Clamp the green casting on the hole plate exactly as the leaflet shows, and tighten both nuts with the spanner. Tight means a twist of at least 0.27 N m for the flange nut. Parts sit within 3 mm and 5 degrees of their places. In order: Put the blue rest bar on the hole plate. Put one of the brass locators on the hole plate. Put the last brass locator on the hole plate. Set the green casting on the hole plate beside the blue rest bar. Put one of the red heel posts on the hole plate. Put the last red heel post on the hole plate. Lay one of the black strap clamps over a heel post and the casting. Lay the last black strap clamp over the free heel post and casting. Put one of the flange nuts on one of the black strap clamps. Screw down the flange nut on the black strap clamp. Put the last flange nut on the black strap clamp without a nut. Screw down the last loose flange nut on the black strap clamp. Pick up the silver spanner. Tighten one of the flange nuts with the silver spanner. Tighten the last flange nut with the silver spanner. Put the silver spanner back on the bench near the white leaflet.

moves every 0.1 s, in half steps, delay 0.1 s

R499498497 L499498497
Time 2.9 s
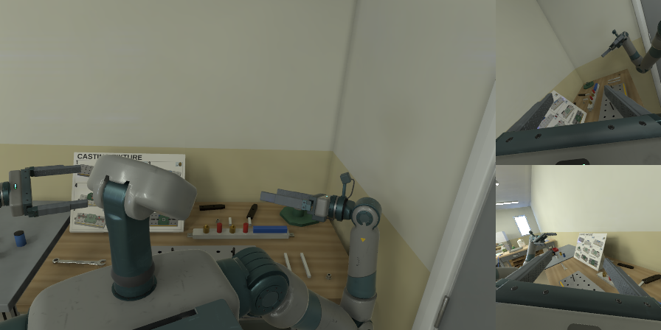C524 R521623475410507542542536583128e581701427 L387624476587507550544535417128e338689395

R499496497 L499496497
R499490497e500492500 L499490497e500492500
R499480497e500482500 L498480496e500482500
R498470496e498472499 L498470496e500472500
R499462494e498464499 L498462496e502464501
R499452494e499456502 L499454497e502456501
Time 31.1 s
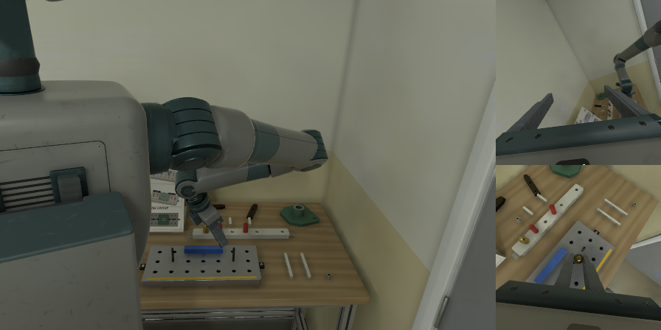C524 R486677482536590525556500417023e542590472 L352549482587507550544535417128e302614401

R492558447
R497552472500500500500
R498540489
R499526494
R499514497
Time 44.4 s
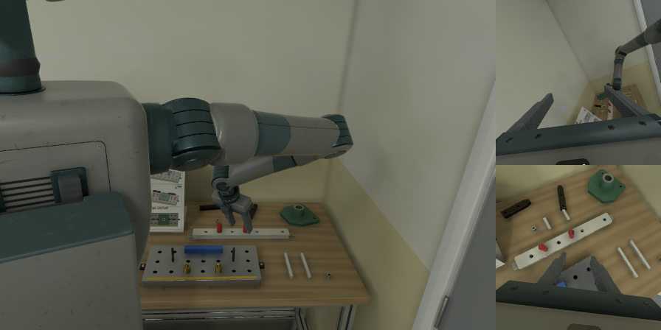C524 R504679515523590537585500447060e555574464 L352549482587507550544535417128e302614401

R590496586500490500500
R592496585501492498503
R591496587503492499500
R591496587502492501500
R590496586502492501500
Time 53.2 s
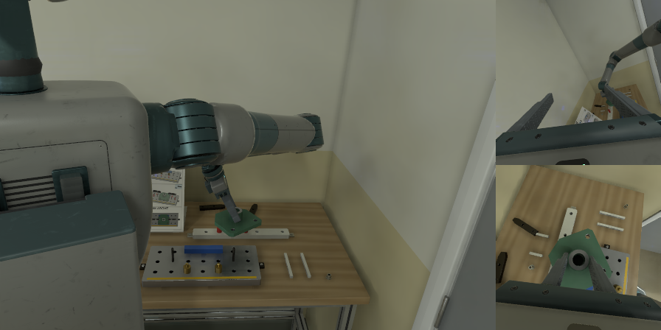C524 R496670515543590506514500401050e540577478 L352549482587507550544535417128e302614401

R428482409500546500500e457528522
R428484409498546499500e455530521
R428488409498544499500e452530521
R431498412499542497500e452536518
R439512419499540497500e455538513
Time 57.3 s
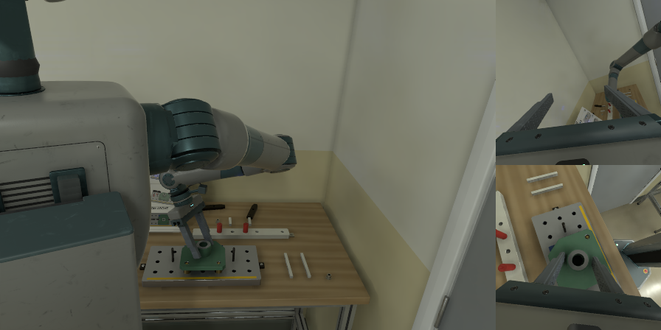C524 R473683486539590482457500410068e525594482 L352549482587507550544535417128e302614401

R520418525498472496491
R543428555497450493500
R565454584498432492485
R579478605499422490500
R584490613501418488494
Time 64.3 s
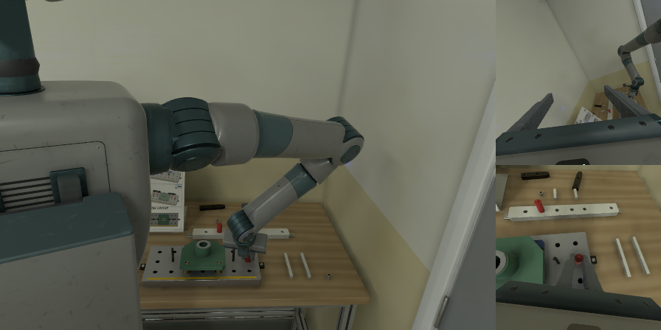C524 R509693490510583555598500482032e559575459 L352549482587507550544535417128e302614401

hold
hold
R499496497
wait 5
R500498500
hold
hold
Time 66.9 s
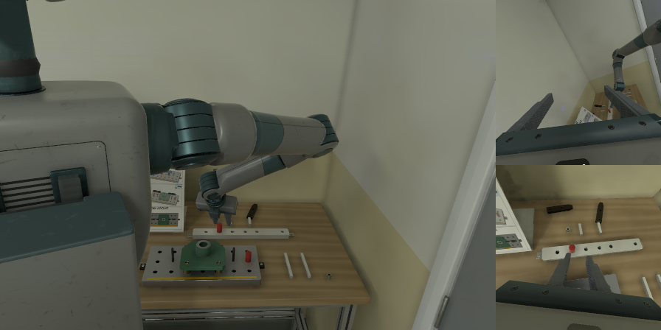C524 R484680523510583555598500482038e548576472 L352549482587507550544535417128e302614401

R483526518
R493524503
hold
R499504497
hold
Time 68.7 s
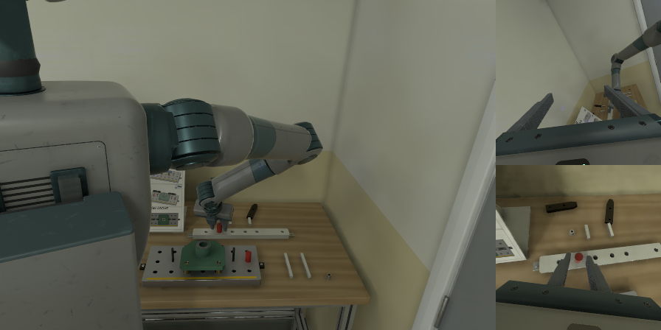C524 R482693533510583555598500482038e539584477 L352549482587507550544535417128e302614401

hold
hold
hold
R499496497500500500462
hold
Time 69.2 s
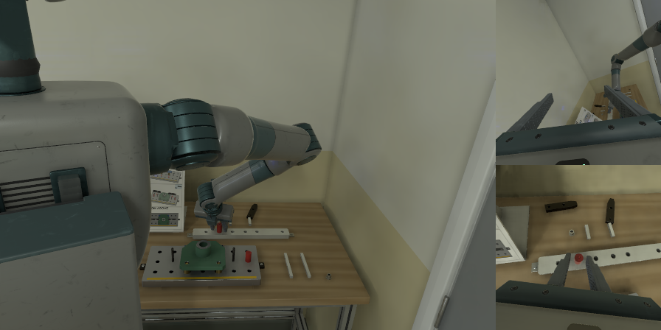C524 R482694533510583555598500482036e538585477 L352549482587507550544535417128e302614401

hold
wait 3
R499488497
R499474497
R495452497500498500500
R485436490500496500500
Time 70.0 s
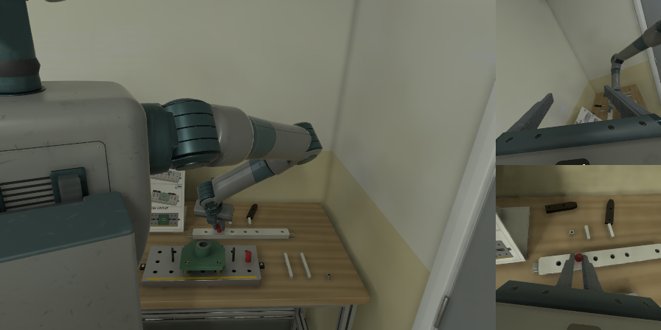C524 R482693533510583555598500482018e539584477 L352549482587507550544535417128e302614401

R459430475500492500500
R429436458500490500500
R407454441500488500500e465508525
R396474429500488500500e447522532
R398490418500488500500e437532533
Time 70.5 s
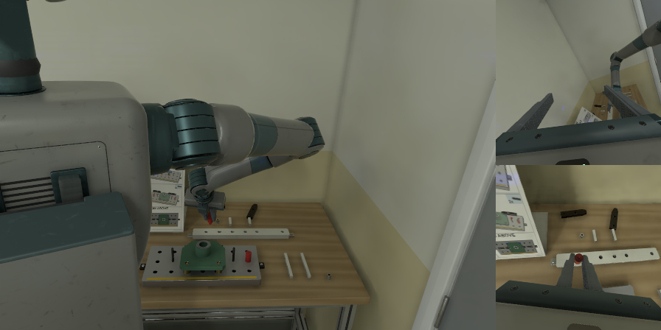C524 R471680527506583555599501488018e539580478 L352549482587507550544535417128e302614401

R403496412500488500500
R407498405500488500500
R413498399500488500500
R419498394500488500500
R427500392500488500500
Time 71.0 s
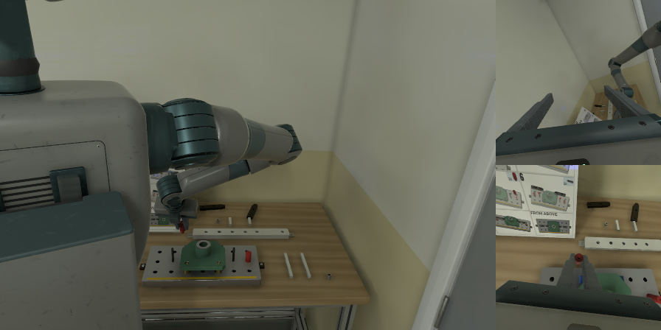C524 R449679508501583556600501497018e525589484 L352549482587507550544535417128e302614401

R437510396500488500500
R447520405500488500500
R464532431e447548496
R481540456500494500500e466536494
R493538481e483522493
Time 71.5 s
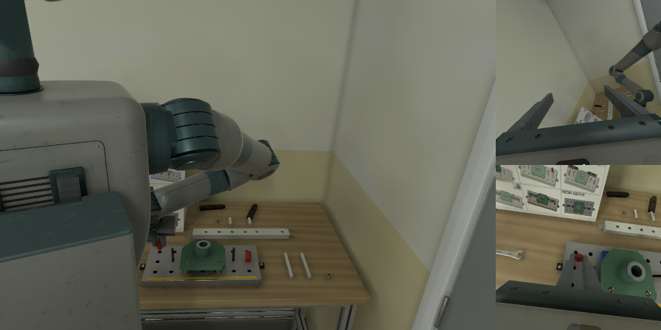C524 R435682487496583556600501506018e511603485 L352549482587507550544535417128e302614401

R498530492e493514496
hold
R499504497
hold
R501498498
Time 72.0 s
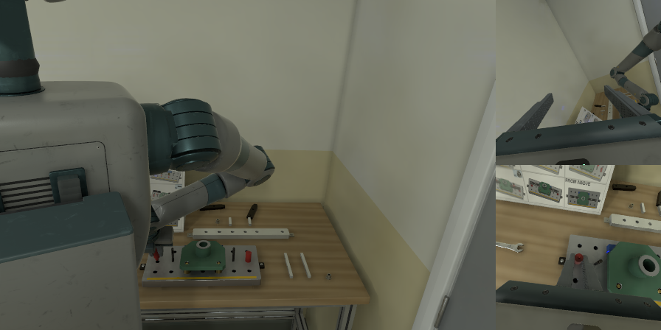C524 R434688484495583555600501508018e508606484 L352549482587507550544535417128e302614401

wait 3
R501502498
R501504498503500499500
R502508497
R502512497
R501514498
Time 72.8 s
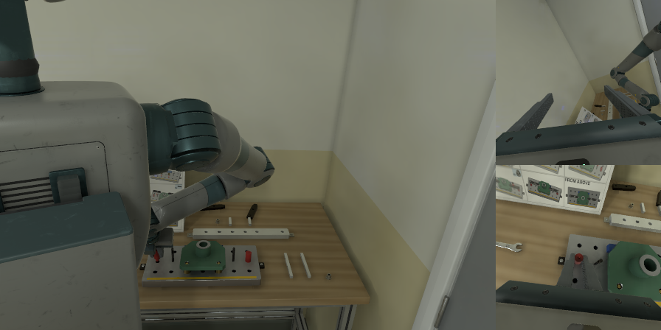C524 R434689484496582556600500508018e508607484 L352549482587507550544535417128e302614401

R499516497
R499514497
R499514497
hold
hold
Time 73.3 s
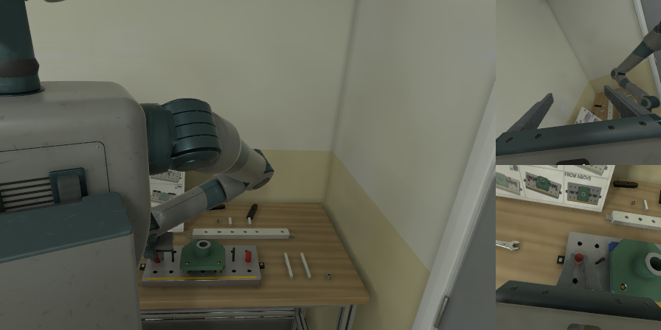C524 R434693484496582557600500508018e508608483 L352549482587507550544535417128e302614401

hold
R501502498498500499514
R501502498498500499512
R501500498
hold
hold
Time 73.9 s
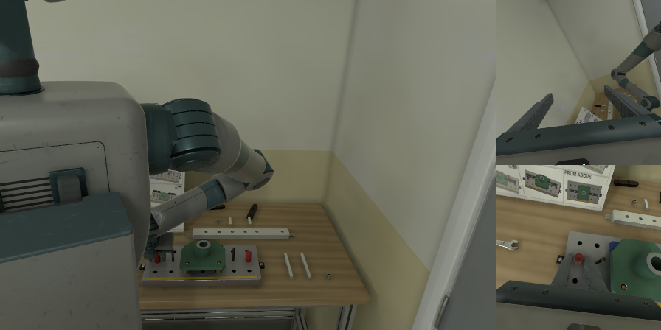C524 R434693484496583556600500508030e508609483 L352549482587507550544535417128e302614401

hold
R499484497
R501464498
R505434503
R516414513502498501500
R541420536
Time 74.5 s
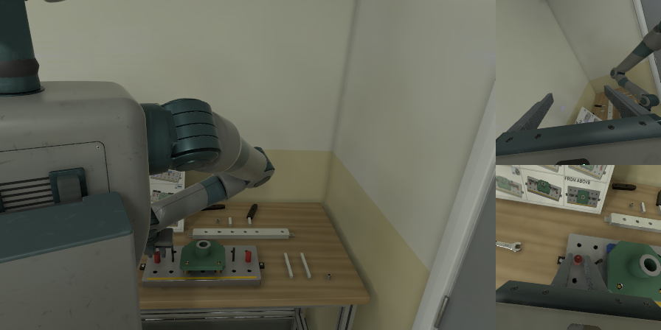C524 R435686485496583556600500508030e510604485 L352549482587507550544535417128e302614401

R568440560501496498515
R584466580501496498500e603410489
R586484591502496501522e603414479
R584494598502496501500
R577498601502496501523
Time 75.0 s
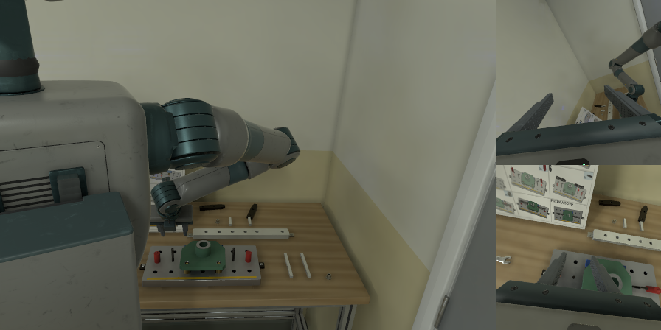C524 R449676498494582557599500510067e528589483 L352549482587507550544535417128e302614401

R569496606502496501500
R563496608502494501523
R556496614
R550496617502496501514
R540494620502496501500
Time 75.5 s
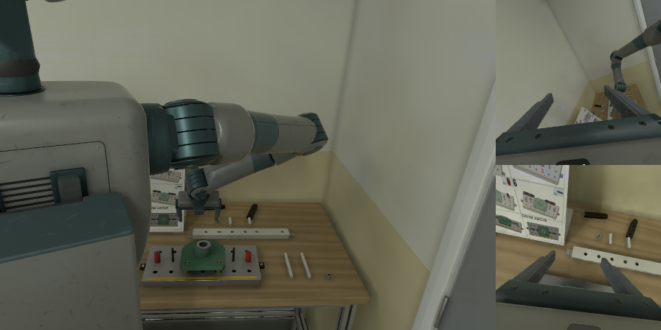C524 R465676523492582557599500514113e542576476 L352549482587507550544535417128e302614401

R532494622503494499500
R523494625
R515498625503496499500e463494531
R508506625502496501500e451498537
R503516622502496501500e437506545
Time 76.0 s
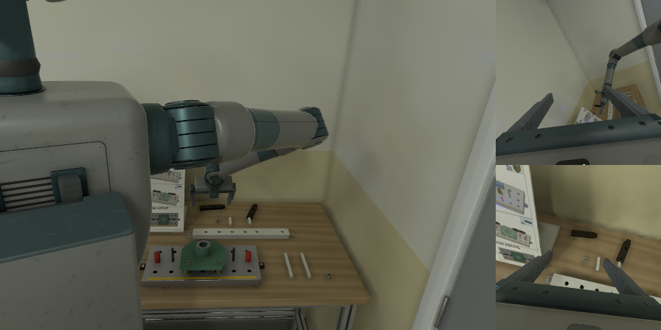C524 R472676551490581557598500518127e541573478 L352549482587507550544535417128e302614401

R496536608502496501500
R494550589503496499500
R493556558
R496550531
R497540508
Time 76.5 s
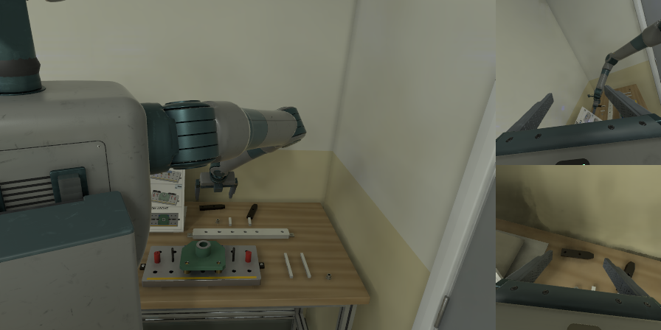C524 R472684575487581557598501521127e527577487 L352549482587507550544535417128e302614401

R497528501501498498500
R499514497
hold
hold
hold
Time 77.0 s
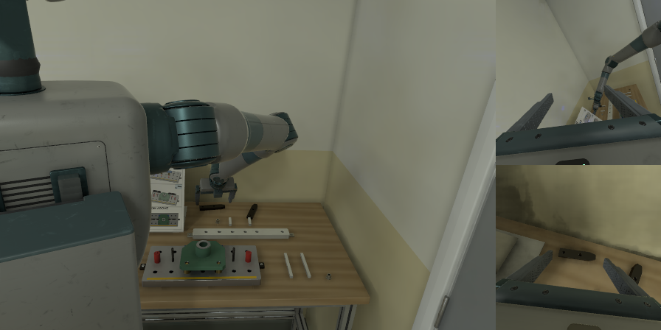C524 R472691577487581558598500522127e523581488 L352549482587507550544535417128e302614401

R497506501
R494514508
R492526516
R492532523
R491534521499498502500
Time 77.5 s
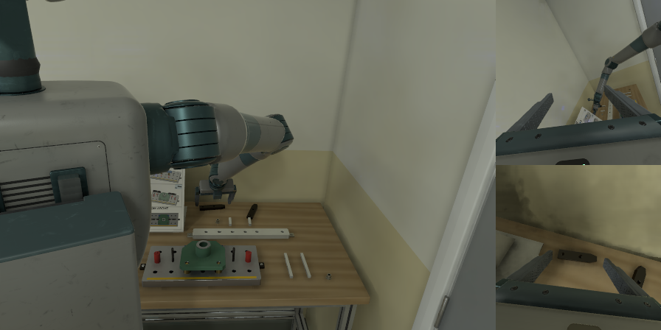C524 R471695580487581557598500522127e518584490 L352549482587507550544535417128e302614401

R495526518
R497518512502500501500
R496512507
hold
hold
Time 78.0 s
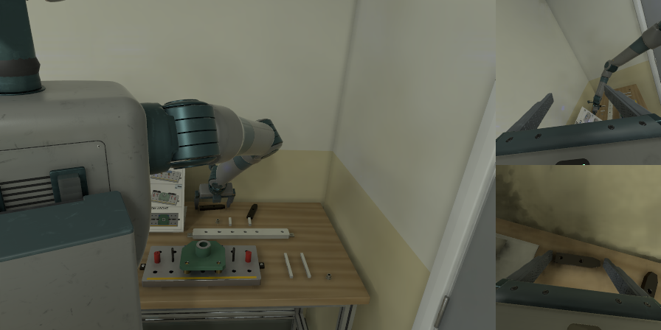C524 R470700583486581557597501522127e513587491 L352549482587507550544535417128e302614401

hold
R499498497500500500460
R499498497500500500460
R501496496500500500460
R501496496500500500490
R499496494500500500490
R498496496500500500490
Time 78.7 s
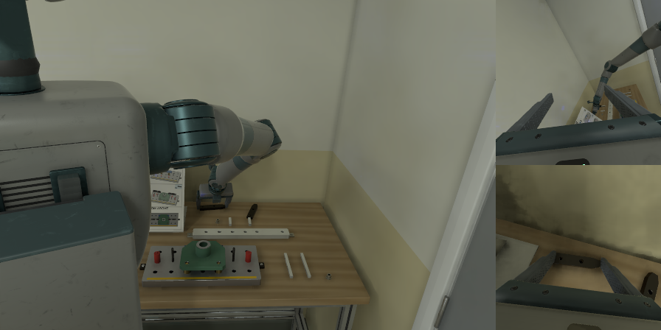C524 R470700584486581557597501522111e513588491 L352549482587507550544535417128e302614401

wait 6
R499496494
hold
hold
R500482493
R498466492
R499440490500502500500
R500420481
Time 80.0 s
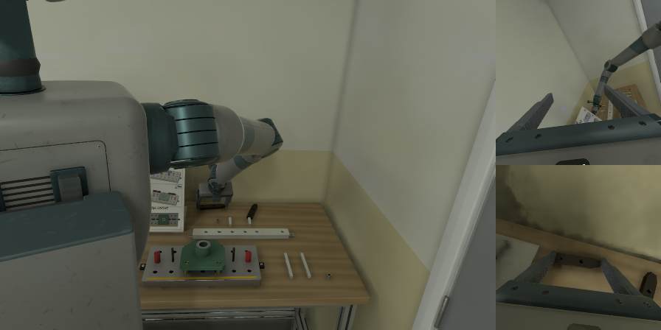C524 R470698583486581557597501522111e514586491 L352549482587507550544535417128e302614401

R501404462500504500500
R499396440
R496406416500504500500
R492422396500504500500
R490446381500504500500
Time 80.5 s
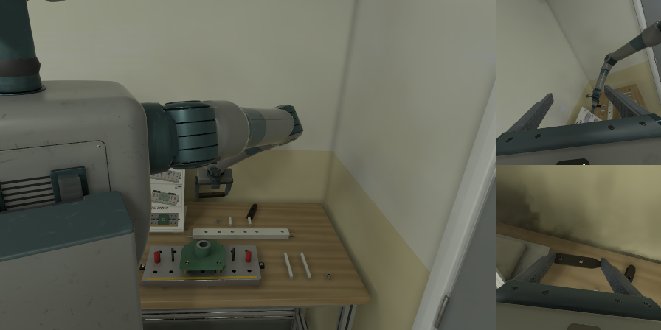C524 R470677572489581558598500519111e532573485 L352549482587507549544535417128e302614401

R485462375500504500500
R481478370500504500500
R476488369499504502500
R475494368499506502500
R472498369
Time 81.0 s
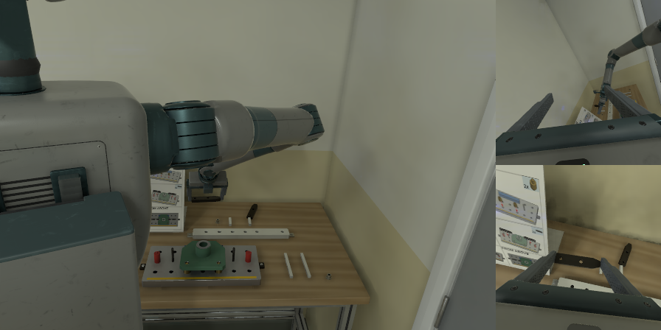C524 R466671547490581558599500516111e540572479 L352549482587507550544535417128e302614401

R466498370500504500500e492520502
R463500370500504500500e480526508
R458498371500504500500e468532515
R454500374500504500500
R452498377500504500500
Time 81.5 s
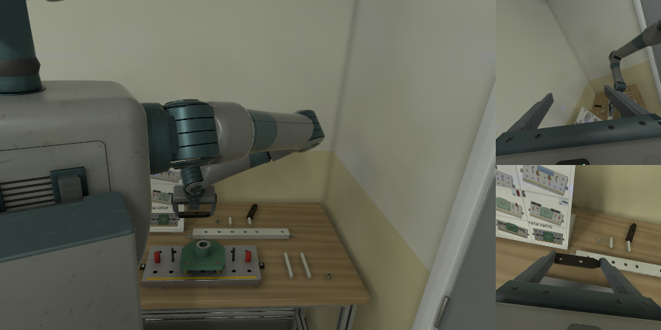C524 R459671518492581559599501513111e539577479 L352549482587507549544535417128e302614401

R449500378500506500500
R449504385
R453510397500504500500
R464524424
R475536450500502500500
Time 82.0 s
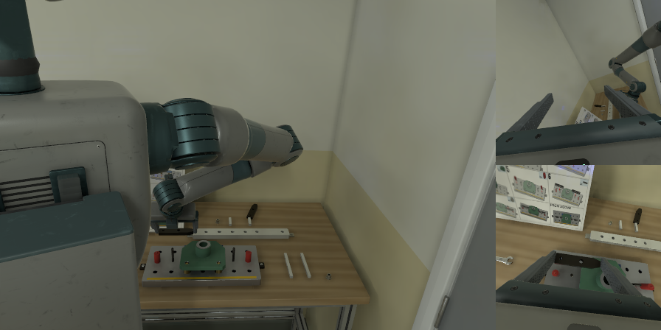C524 R448672492494581559600501509111e525591483 L352549482587507550544535417128e302614401

R489536476e468530501
R495526489
R501512496
R499504497
hold
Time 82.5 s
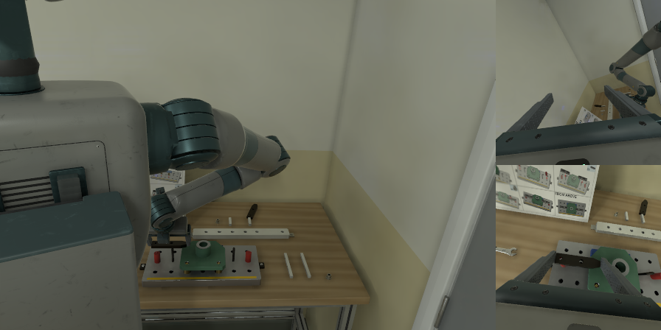C524 R444679486495581559600500508111e519598484 L352549482587507550544535417128e302614401

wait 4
R501498498
hold
hold
hold
R502502497
R505506496501500498500
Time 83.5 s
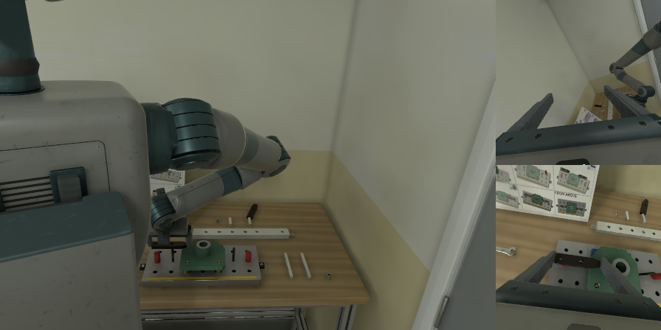C524 R444679487495581559600501508111e519598484 L352549482587507550544535417128e302614401

R505512496
R502516497
R499518497
R501520498
R501518498
